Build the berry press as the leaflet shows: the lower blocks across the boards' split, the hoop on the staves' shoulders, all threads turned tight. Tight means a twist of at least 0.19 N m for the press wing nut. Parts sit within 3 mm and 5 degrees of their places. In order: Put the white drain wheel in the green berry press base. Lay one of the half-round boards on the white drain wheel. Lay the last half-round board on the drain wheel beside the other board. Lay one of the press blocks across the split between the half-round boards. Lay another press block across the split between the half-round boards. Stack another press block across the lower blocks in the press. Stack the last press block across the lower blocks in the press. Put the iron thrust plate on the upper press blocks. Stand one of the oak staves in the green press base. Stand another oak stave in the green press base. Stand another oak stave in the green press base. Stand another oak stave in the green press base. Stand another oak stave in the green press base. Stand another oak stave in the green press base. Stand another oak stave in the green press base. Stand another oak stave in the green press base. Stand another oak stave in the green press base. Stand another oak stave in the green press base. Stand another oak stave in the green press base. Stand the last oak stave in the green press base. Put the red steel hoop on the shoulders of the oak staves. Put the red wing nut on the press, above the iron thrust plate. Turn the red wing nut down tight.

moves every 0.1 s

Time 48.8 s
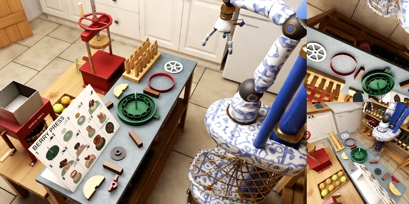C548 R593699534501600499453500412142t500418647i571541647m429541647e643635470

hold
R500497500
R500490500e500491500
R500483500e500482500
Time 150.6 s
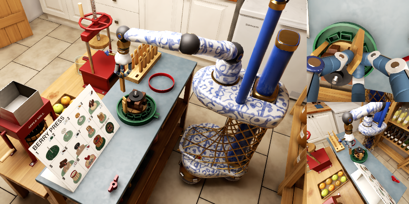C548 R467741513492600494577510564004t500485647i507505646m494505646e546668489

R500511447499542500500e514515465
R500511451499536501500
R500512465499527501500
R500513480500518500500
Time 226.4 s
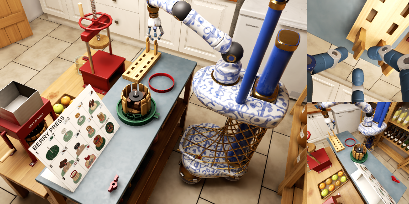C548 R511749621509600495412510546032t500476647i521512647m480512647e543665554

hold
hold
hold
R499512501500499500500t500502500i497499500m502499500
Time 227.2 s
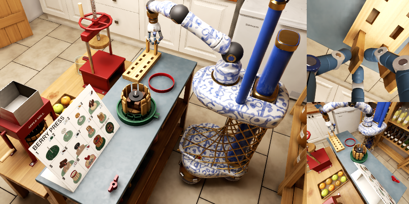C548 R510759621509599495411510545020t500482647i516509647m485509647e540670556

R500501500t500505500i495497500m505497500
Rt500505500i494497499m505497499
Rt500505500i494497499m505497499
Rt500500499m503498500
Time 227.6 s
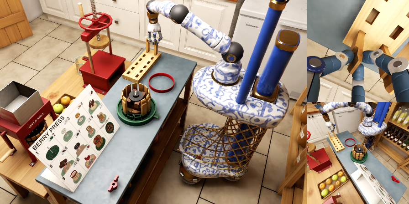C548 R510759621509599495411510545010t500486647i510507647m489507647e540670556

Ri495496500m500499500
Rt500499499i495496499
R500499500i495496499
R500495500t500504499i497497498m505497498
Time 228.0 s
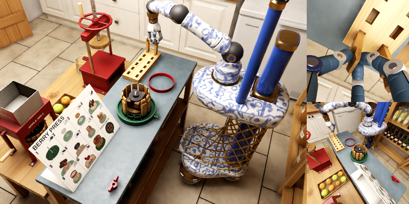C548 R510758621509599495411510545008t500483647i506505647m489506647e540670556

R500481500500501500500t500508497i494496496m509495496
R501466497500502500500t500511495i491494493m513493493
R504456487500505500500i491493493m509494494
R506454474500508500500i490493493m510494494
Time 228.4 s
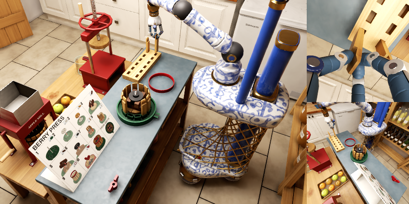C548 R511743617508600495414510550004t500485646i505504646m493505645e543663552

R508465458500510500500t500509496e512468462
R510477445499511500500e514468453
R510487438499512500500e517471451
R509494437499512500500e519475453
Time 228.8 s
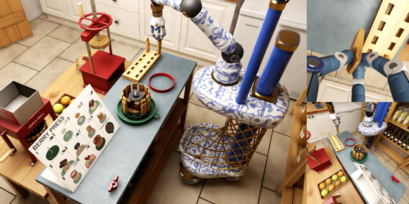C548 R516734594507600494423509564004t500485646i505504646m493505645e550648533

R508499437499513500500e521479456
R506501436499514499500e524482458
R504502436499514499500e525486461
R503502435499514500500e526488463
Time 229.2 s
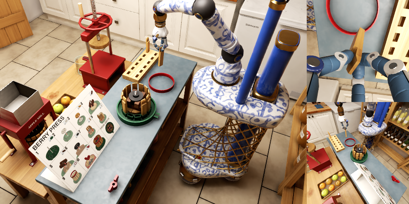C548 R519734566505600493438509578004t500485646i505504646m493505645e561640515

R502502436499514500500e526490465
R500503436499514500500
R498503436499514500500
R498503436499514500500
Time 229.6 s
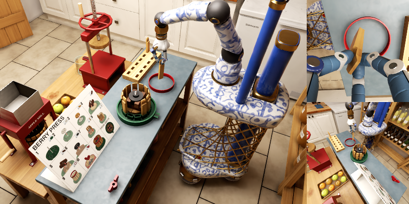C548 R519735537504600492456509589004t500485646i505504646m494505645e574636500

R497503437499513500500e520503470
R495503437499512500500e517507469
R493504436499512500500e516509470
R492504437499512500500e514511472
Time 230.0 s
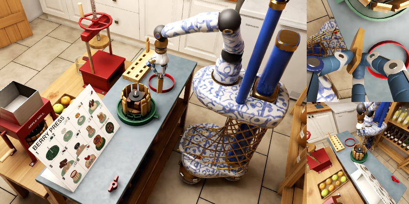C548 R518737509503600492474509596004t500485646i505504646m494505645e582639486

R490504437499511500500e510514473
R487505438499509500500e506517473
R481507440499506501500e499520475
R476508443e491523478
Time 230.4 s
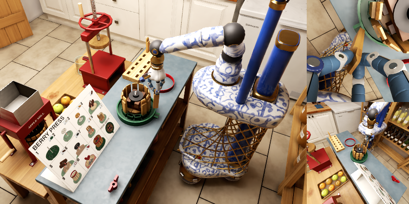C548 R512740482502600492485508599004t500485646i505504646m494505645e585646474

R467510456e479525484
R460513473e468527491
R457514494e462525500
R461512510e463521507
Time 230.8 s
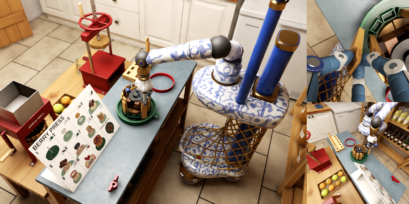C548 R495745473502600492486509599004t500485646i505504646m494505645e574658469

R472509515e473514508
R483506513
R491503508
R495502505
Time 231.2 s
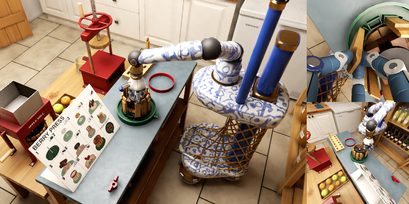C548 R488748477502600491485509598004t500485646i505504646m494505645e565662472

hold
hold
hold
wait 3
R500500502
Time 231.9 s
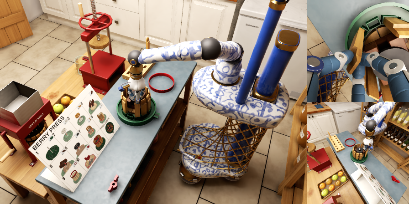C548 R488748477501600491485509598004t500485646i505504646m494505645e565663472

R500501504500502499500
R499502505500503498500
R499502505501503498500
R499503504501502498500
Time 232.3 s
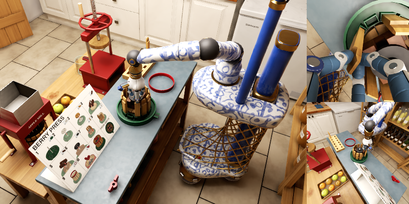C548 R488749479503600491489509599004t500485646i505504646m494505645e563664472

R500504501
R500505500
R500505500
R500505501
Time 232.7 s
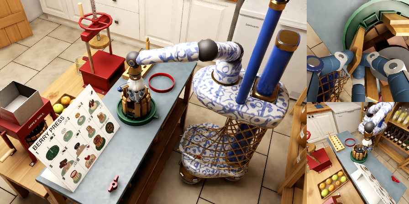C548 R488751479504600492490509599004t500485646i505504646m494505645e562665472

R500504501
hold
hold
R500505500t500508497m508494495
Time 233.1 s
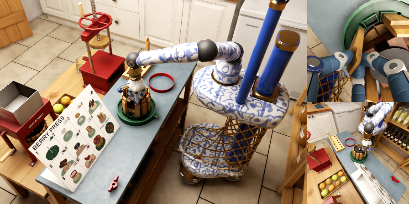C548 R488752479504600492490509599004t500485646i505504646m494505645e562665472

R500511500t500504499i496497498m504497498
R500512500t500499500i501500500m500501500
R500509500i501501500m499501500
Rt500498499i501501499m498501499
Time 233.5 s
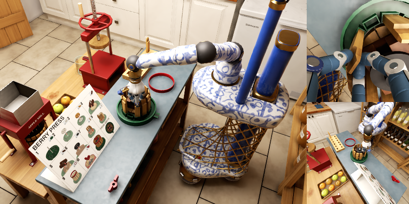C548 R488757479504600492490509599007t500483647i507505647m493506646e561667472

Ri502501500m498501500
Rt500496500i503502500m497501500
R501500500t500493500i510505500m492504501
Rt500495500i510504500m492504501
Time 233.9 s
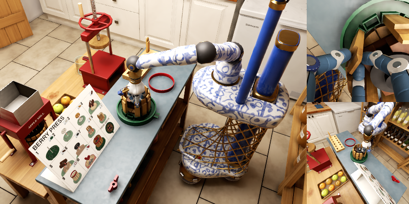C548 R488757479504600492490509599015t500479647i510507646m489507646e561667472

R500493500t500499500i507503500m494503501
R500475501t500498500i507503500m493503500e506491501
R501460505t500499500m495502500e508484505
R502455515500499501500e508479511
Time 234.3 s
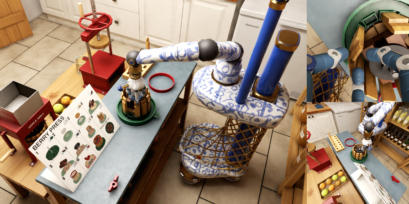C548 R488747480504600492490509599029t500476646i519511646m481511646e563663473

R503460530499497501500e505478516
R505473546499494500500e499481520
R506487558500492500500e494484523
R506499563501490500500e490489524
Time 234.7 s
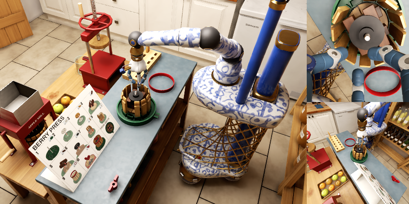C548 R489735499503600491482510598032t500476646i521512646m479512646e563654481

R507505564501488500500e487493525
R507507563501488500500e485496525
R508508563500488500500e483498527
R508508563500487500500
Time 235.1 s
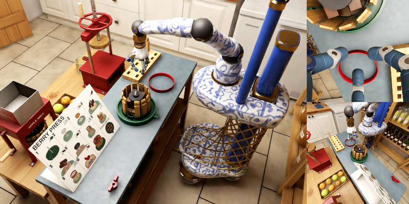C548 R492738527504599491464510593032t500476646i521512646m479512646e557652493

R508507563501486500500
R508506563501486500500
R508506562501487500500e483506533
R508505563501487500500e483509534
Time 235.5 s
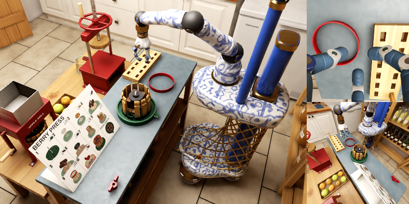C548 R495741555505599491446510583032t500476646i521512646m479512646e549653508

R508505563501486500500e484509538
R507504563501486500500e486510541
R506504563501486500500e487513543
R505504563501487500500e489516545
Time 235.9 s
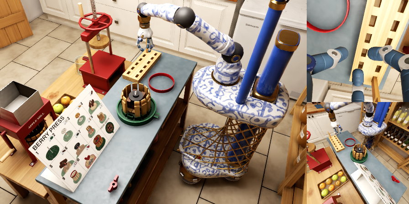C548 R497743583507599493429510570032t500476646i521512646m479512646e542658526

R505503563501488500500e491519547
R504503563500488500500e494522549
R502504562501489500500
R501506558501490500500
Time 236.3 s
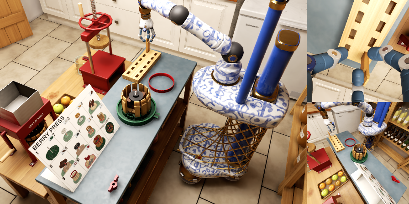C548 R499744611509599494418510556032t500476646i521512646m479512646e539668549

R500509549501491501500
R499512536501494501500
R499512522500496501500
R498507509
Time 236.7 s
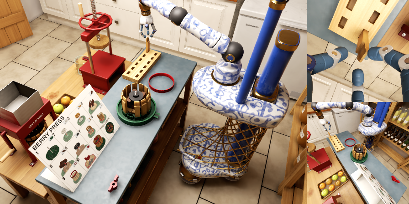C548 R498749628509599495412510547032t500476646i521512646m479512646e541679566

R499502502
hold
hold
R496511501501499499500t500504500i497498500m504498500
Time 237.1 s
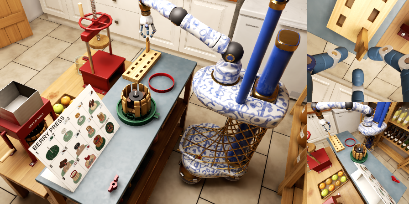C548 R498750628508600495412510547032t500476646i521512646m479512646e541679566

R493522502t500505500
R495524501500499500500m504498500
R498517500t500505500i497498500m504497500
R500508499t500505500i497498500m504497500
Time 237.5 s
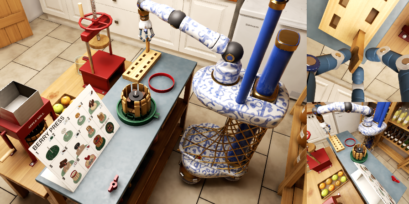C548 R496759629509599495411510545023t500481646i518510646m484510647e540685568

R500501500t500505500i497498500m504497500
Rt500505500i497498500m505498500
Rt500505500i497498500m505498500
Rt500499500i496498500m505497500
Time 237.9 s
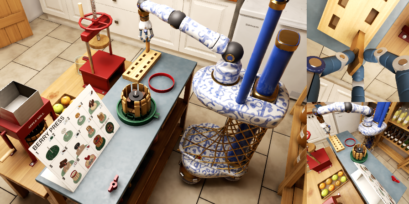C548 R496759629509600495411510545014t500486647i515509646m488508647e540685568

Rt500502499i497499499m503497498
Rt500506497i494496497m505495496
R500499500t500511495i492494495m508494494
R500495500
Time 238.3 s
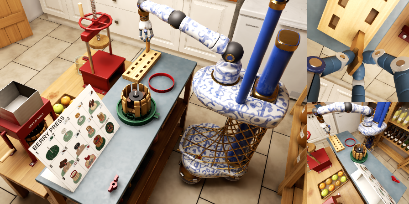C548 R496759629509600495411510545008t500487647i511507645m492506645e540685568

R500481500500501500500t500507497i499497499m502496498
R500466498500503500500t500507497i501497500m500495499
R498456489500508500500e502482491
R494454477500513500500t500507496i501496499
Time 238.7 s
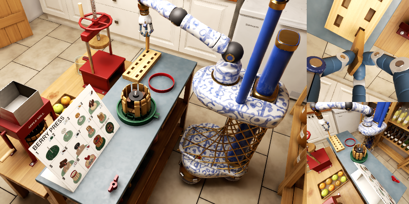C548 R496746627508600495414510551007t500487647i510507645m493507645e541679566

R488464461500516500500t500508496i500495499m501493498
R484477448500518500500t500509495i499495498m502492497
R482489441500520500500t500510495i498494498
R481497440499521500500m502492497e494486453
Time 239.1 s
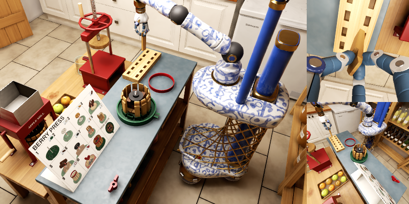C548 R490735606507600494431509572007t500487646i510507644m493506645e539668549

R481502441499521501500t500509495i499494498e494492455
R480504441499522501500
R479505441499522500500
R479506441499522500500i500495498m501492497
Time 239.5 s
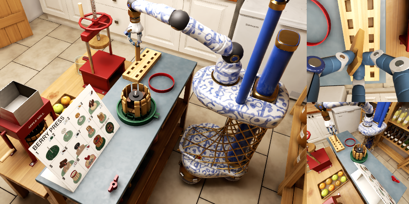C548 R481737579504600491459510590007t500487646i509506644m493506645e538664529

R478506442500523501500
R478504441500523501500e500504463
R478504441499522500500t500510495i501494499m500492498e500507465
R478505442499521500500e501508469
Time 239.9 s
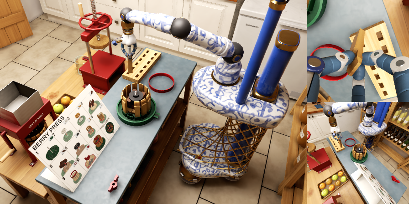C548 R472739553501600491492509599007t500487646i510506644m493506645e538666513

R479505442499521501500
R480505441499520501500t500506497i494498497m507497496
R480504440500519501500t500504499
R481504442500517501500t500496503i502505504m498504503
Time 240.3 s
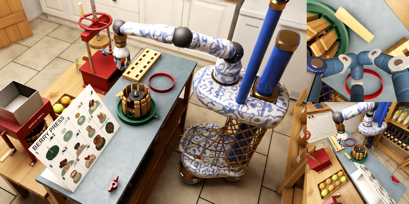C548 R463741526498600491522509597000t500492644i509503643m494503643e539670501

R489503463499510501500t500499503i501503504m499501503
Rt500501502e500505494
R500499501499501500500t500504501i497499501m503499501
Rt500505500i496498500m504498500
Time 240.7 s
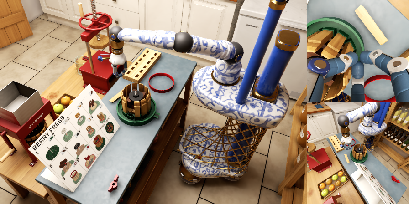C548 R460742517497600491531509595003t500492647i510506647m492505647e539672497

Ri495497500
Rt500499499i499499499m500499499
R500503500502500499500t500493499i504502499m495502499
R499509499505499499500t500488499i509505499m490505499
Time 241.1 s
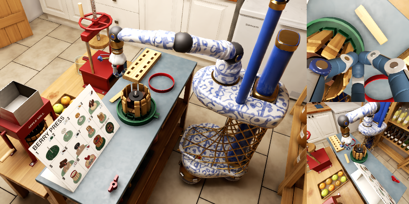C548 R460742517498600492531508595002t500491647i508505647m492505647e539673497

R496521499506497498500t500484500i513508500m486508500
R494533500506495498500t500482500i516509500m484509500
R490543501504494499500t500482500i517510500m483510500
R487546499501492500500t500485500i515508500m485508500
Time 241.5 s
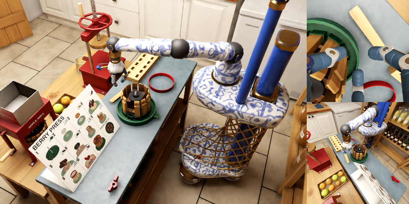C548 R458756517500600500525500597040t500471647i524514646m476514647e536682497

R487545499500492501500m490506500
R491540500500494501500i505503500e491527505
R495533500500496500500e495523504
R498525500500497501500e496515501
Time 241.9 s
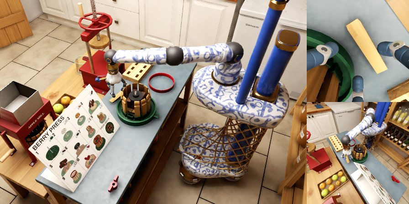C548 R454774517501600500516500599061t500461647i534519646m466519647e531694500

R499515501500498501500
hold
R500500500
hold
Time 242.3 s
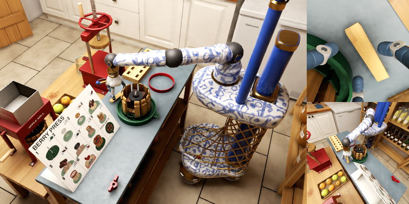C548 R454778517500600500514500599062t500461647i534519646m466520647e531696500

Rt500501500i499500500m501499500
R500509501t500505500i496498500m504497500
R500523503
R499526503t500503499m503498499
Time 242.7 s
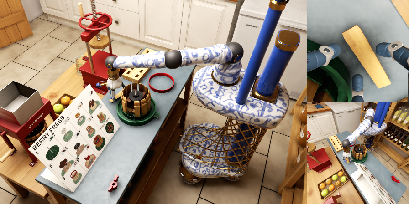C548 R454784517500600500514500599054t500466647i531518646m469517647e531699501

R500520502t500501500i500499500m501500500
R500512500i499499500m501500500
R500506500
hold
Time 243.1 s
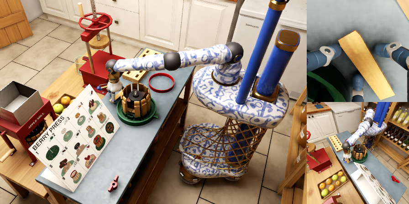C548 R453789518500600500514500599052t500466647i530517646m470517646e530703502

hold
hold
Rt500504500i497499500m503498500
Rt500510500i492496500m508495500
Rt500502500i498499500m502499500
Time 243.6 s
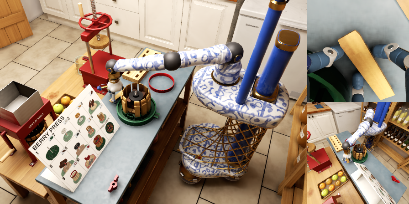C548 R453789518500600500514500599042t500472647i526515647m474515647e530703502

Rt500506498i493496498m507496498
Rt500503500i498499500m502499500
Ri496498500m504498500
Rt500498501i501501501
Rt500502499i498498499
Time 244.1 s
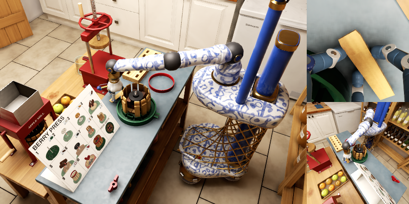C548 R453789518500600500514500599038t500473647i525515647m477513647e530703502

Rt500507497i491494496m507496497
Rt500512495i485491493m513493493
Rt500512495i483490492m515492492
Ri482489492m513495495
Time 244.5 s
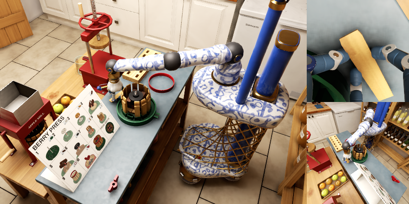C548 R453789518500600500514500599028t500480644i524515646m483506642e530703502

Ri481488492m510500498
Rt500507498i483488493m508504499
Ri484488493
R500499500i484488492m509505498
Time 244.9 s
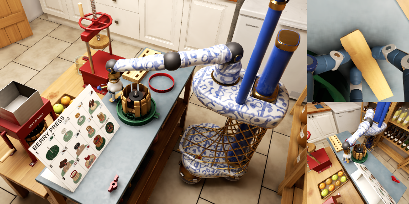C548 R453789518500600500514500599027t500481645i524515647m484506643e530703502

R500496500
R500491500499500501500
R500482501496501505500i483487491m509505497
R500475503492502510500
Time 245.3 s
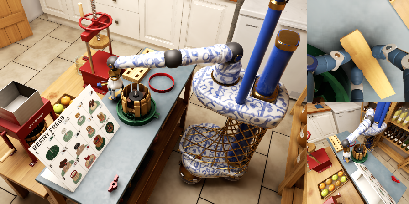C548 R453783518494600496515505599027t500481644i525515647m485507643e531698501

R501474505490503513500e510462491
R502476507489504515500t500507497i481490492m508497496e511461495
R502477508487505518500e512457504
R505478509486505520500e512456513
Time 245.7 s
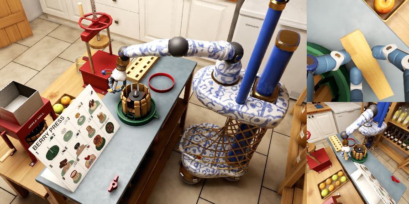C548 R453773520469592478517528594026t500482644i524516647m484505643e536680499

R508480511485505520500e511460521
R509482511484505521500i484487492m509500497e508468526
R510485512483505522500e504479528
R512488513483505522500e500490527
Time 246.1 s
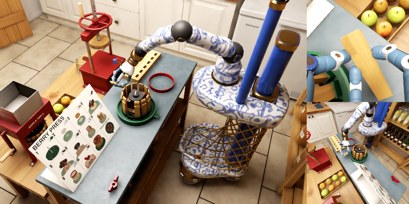C548 R456764524439569461511556582026t500482644i524515647m485505643e539665509

R512491513483505523500m509502497e494502526
R512495512483505523500e489512526
R512498512484505522500e486521526
R512502512485504520500
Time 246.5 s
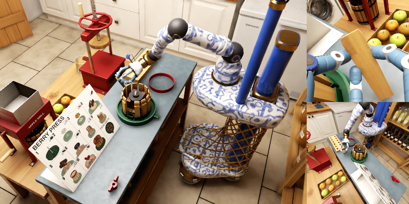C548 R460761530418535455496575566026t500482644i525515647m485505643e536669520

R512506510487503518500
R510508508488503516500
R508510506490502513500t500506497i484487492m509503497
R506511504493501510500e493526521
